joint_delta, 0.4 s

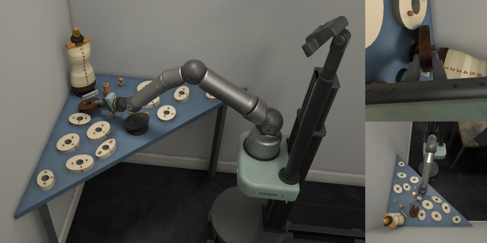R joints 5 55 -5 86 -155 25 72, 812 -163 66, 84 -34 -43, 43 -7 90, 19. Torso joints 392. Base. Camera 352 1249 1364, 3 -72 -69, -99 -9 6

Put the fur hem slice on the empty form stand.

R494467496534503500500481 B500500500
